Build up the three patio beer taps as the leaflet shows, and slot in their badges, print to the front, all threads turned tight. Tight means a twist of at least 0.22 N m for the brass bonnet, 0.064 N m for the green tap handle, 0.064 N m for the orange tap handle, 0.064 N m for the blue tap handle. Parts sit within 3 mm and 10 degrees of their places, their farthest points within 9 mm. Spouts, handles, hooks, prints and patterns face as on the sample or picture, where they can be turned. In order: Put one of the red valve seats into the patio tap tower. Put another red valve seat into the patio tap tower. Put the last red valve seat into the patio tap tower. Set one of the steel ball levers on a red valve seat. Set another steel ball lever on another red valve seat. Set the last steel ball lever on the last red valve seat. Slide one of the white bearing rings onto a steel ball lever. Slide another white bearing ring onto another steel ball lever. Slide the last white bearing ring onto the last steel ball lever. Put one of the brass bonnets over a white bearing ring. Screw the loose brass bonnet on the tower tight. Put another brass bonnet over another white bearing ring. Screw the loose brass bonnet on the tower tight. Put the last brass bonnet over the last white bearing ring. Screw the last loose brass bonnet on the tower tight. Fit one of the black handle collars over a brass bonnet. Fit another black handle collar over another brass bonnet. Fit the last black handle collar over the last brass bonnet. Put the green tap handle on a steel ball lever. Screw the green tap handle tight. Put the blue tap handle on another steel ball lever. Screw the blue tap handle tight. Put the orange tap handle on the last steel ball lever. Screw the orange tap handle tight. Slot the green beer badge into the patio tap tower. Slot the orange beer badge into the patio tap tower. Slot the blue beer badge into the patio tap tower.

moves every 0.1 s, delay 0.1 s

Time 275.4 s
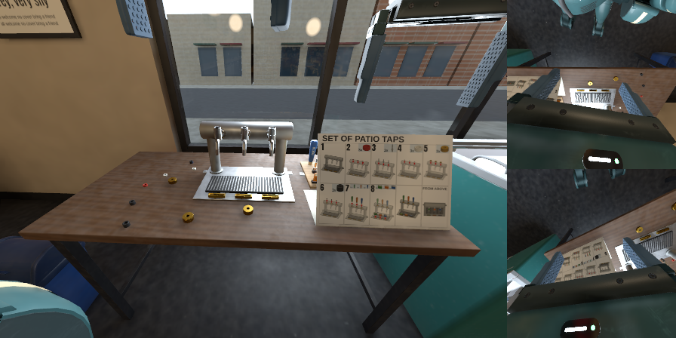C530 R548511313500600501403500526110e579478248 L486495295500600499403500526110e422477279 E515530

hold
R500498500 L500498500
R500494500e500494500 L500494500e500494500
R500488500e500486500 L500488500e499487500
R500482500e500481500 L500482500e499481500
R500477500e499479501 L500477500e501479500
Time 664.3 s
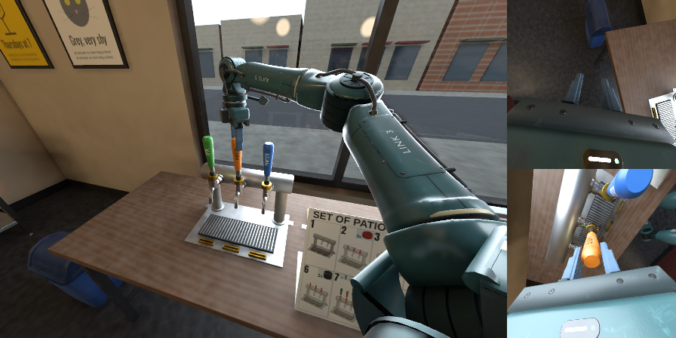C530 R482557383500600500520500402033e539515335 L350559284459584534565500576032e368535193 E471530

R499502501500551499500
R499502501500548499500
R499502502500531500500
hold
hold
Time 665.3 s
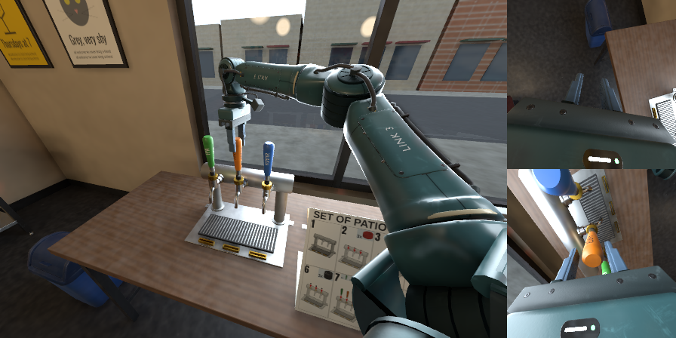C530 R482557382500600499456500410050e538512333 L350559284459585534565500576032e368535193 E471530

R500499500500488500500
R500500500500467500500
R500500500500453500500
R500500499500448500500
R500500500499447500500
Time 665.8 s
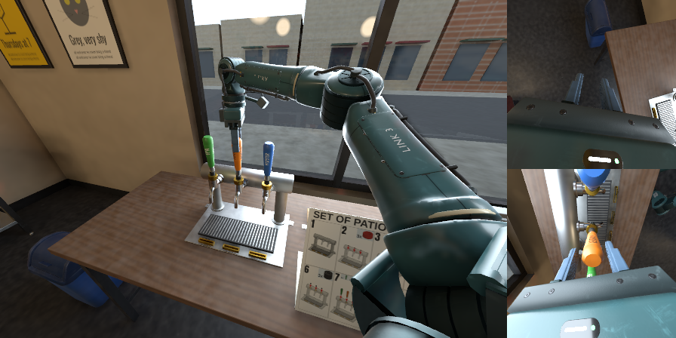C530 R482557382500600500516500401050e538514334 L350559284459585534565500576032e368535193 E471530

R500500500499447501500
R500500500500447501500
R501501500500447500500
R500500500500447500500
R499500500500447500500
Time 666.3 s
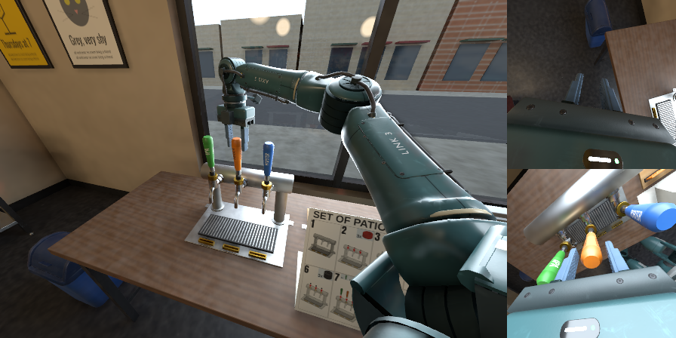C530 R482557382500600500591500459050e539517335 L350559284459585534565500576032e368535193 E471530

R500500500500447500500e500500500
R500500500499448500500
R500500500499448500500
R500500500500447501500
R500500500500447501500
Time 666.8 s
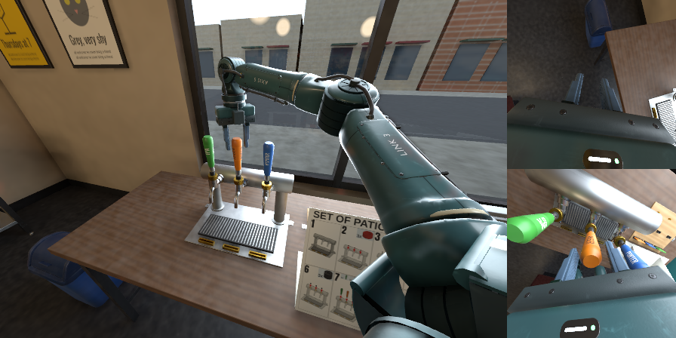C530 R482557382500600500585500553050e539518336 L350559284459585534565500576032e368535193 E471530

R500500500500447500500
R500500500500447500500
R500500500499447500500
R500500500499447500500
R500500499499447500500
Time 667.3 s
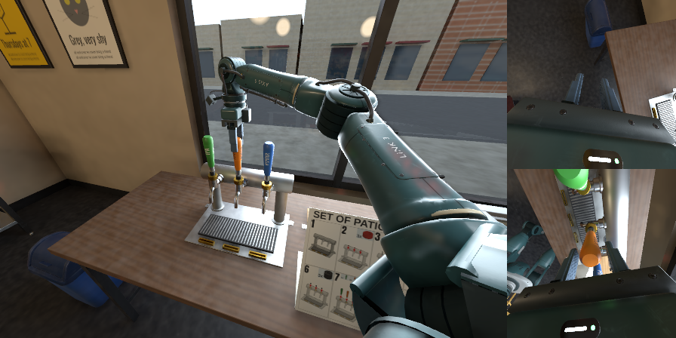C530 R482557382500600500503500600050e539520336 L350559284459585534565500576032e368535193 E471530

R500500500500447501500
R500500500500448501500e501500501
R500500500500448500500
R499500500500447500500
R500501500499447500500
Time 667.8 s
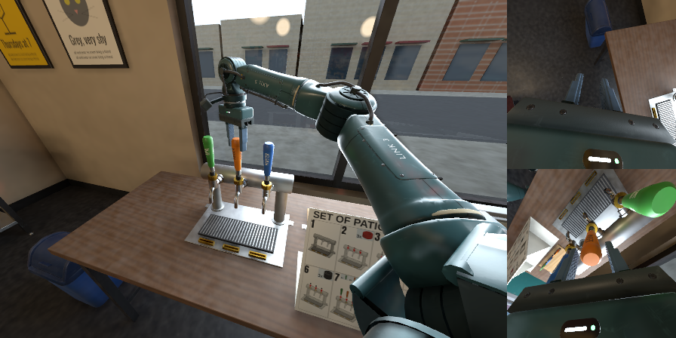C530 R482557382500600500418500558050e539521337 L350559284459584534565500576032e368535193 E471530

R500500500499447500500
R500500500500447500500
R500500500500447500500
R500500500500459500500
R500500500499480500500
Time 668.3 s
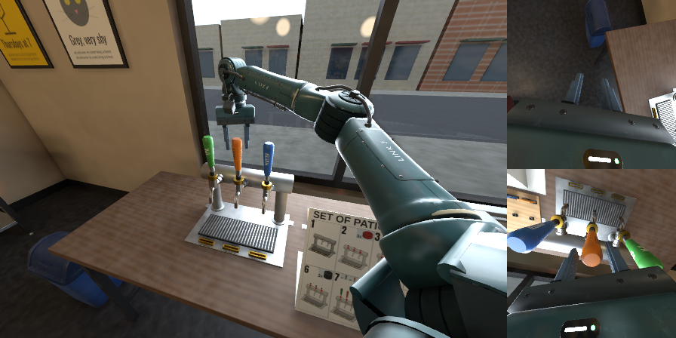C530 R482557382500600500405500470050e539523337 L350559284459585534565500576032e368535193 E471530

hold
R500500500500500500500
hold
R500500500
R500500500500500500473
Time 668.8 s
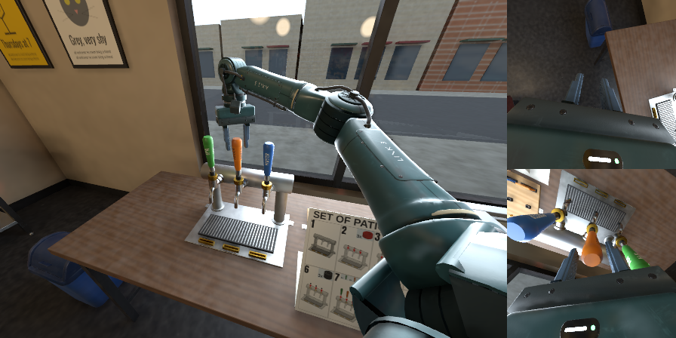C530 R482557382500600500406500466050e539523337 L350559284459585534565500576032e368535193 E471530

hold
hold
hold
hold
hold
R500500500500512500500
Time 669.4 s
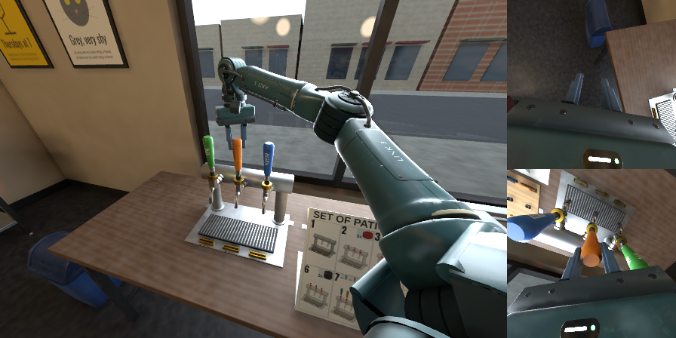C530 R482557382500600500406500466033e539523337 L350559284459585534565500576032e368535193 E471530

R500500500500533500500e500497499
R500500500501547500500
R500500500501552500500
R501500500500553500500
R500500500500553500500
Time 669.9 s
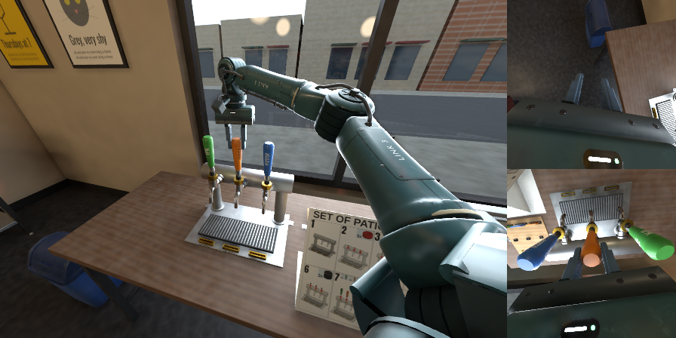C530 R482557382500600500406500535033e539522337 L350559284459585534565500576032e368535193 E471530

R500500500501552499500
R500500500501552499500e500494498
R500500500500553500500
R500500500500553500500
R500500500501553500500
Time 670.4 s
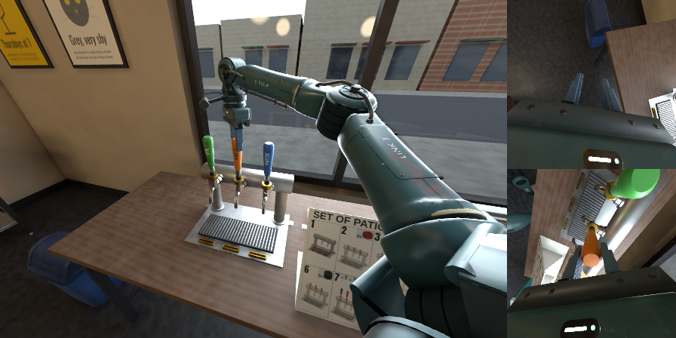C530 R482557382500600500477500597033e539520336 L350559284459584534565500576032e368535193 E471530

R500500501501553499500
R500500501501552499500
R500500501501552499500
R500500501501553500500
R500500501501553499500e500494497
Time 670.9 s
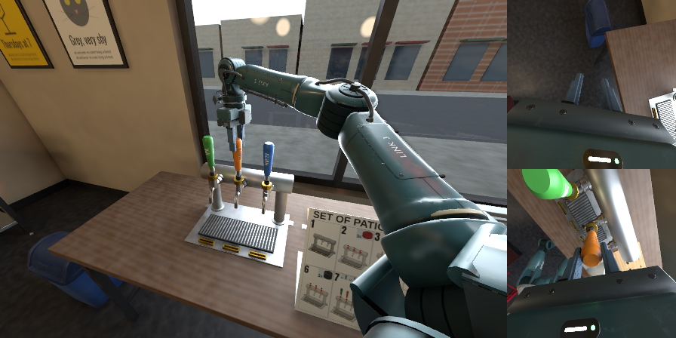C530 R482557382500600499568501574033e539519336 L350559284459585534565500576032e368535193 E471530

R501500501501553499500
R501500501501553499500
R501500501501553499500
R501500501501552499500
R501500501500552499500
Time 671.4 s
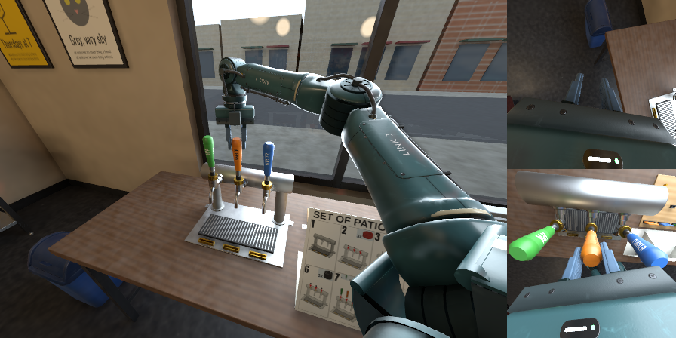C530 R482557382499600500599501484033e540517335 L350559284459585534565500576032e368535193 E471530

R501500501500553499500
R501500501500553499500
R501500501500553499500
R501500501500553499500e497493497
R501500501500553499500
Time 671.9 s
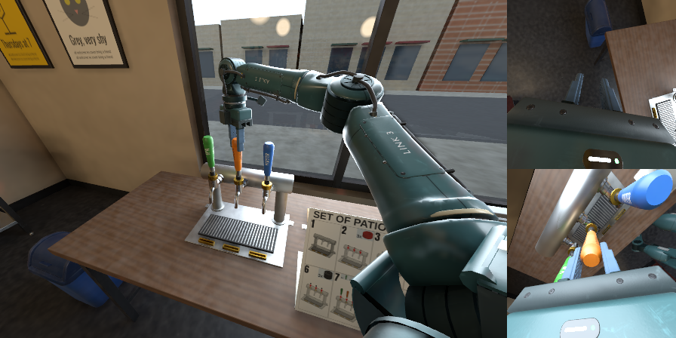C530 R482557382499600500542501409033e539515334 L350559284459585534565500576032e368535193 E471530

R501500500500553499500
R502500500500552499500
R501500500500541499500
R501500500500520499500
hold
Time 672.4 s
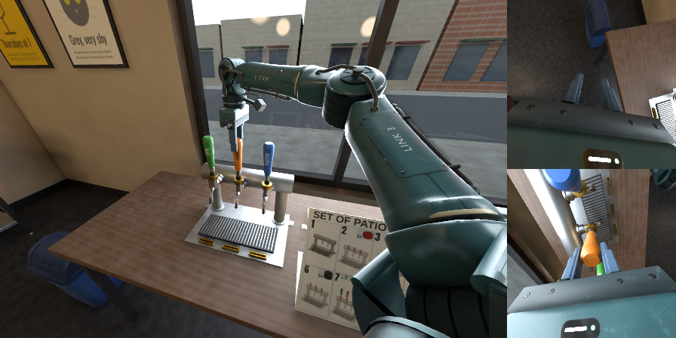C530 R482557382500600500459500409033e539513333 L350559284459585534565500576032e368535193 E471530

hold
R501500500500500500517
hold
hold
hold
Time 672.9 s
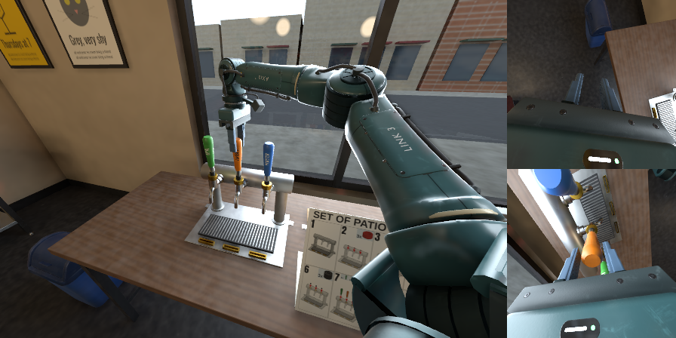C530 R482557382500600500458500409050e539513333 L350559284459585534565500576032e368535193 E471530

R500500500500496500500
R500500500499478500500
R500501500499459500500
R499501500500449500500
R500500500500447500500
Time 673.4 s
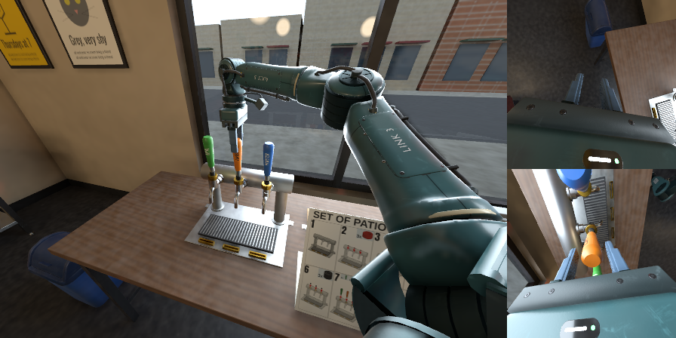C530 R482558382500600500498500400050e539514334 L350559284459585534565500576032e368535193 E471530

R500499500500447500500
R500500500500447500500
R500501500500447500500
R500500500499447500500e500501500
R500500500499447500500
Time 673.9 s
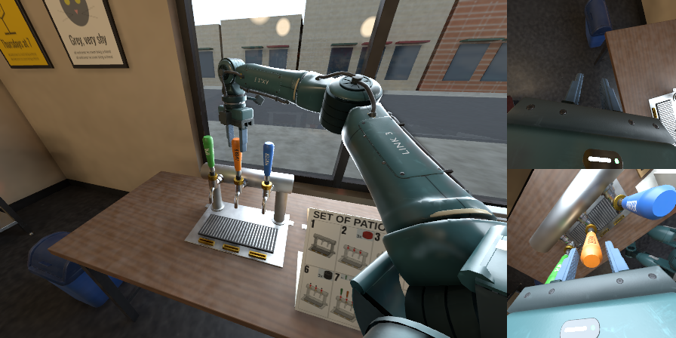C530 R482558382500600500583500444050e539516335 L350559284459585534565500576032e368535193 E471530

R500500500500448501500
R500500500500448501500
R500500500499447500500
R500500500499447500500
R500500500500447500500
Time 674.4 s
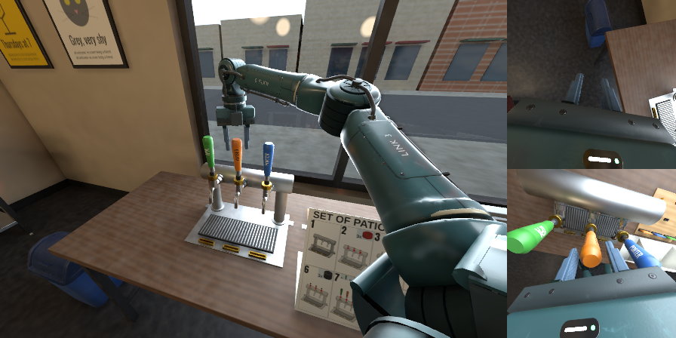C530 R482558382500600499593500537050e539518336 L350560284459585534565500576032e368535193 E471530

R501500501500447501500
R500500500499447501500
R500500500500447500500
R499500500500447500500
R500500500500447500500e499499500
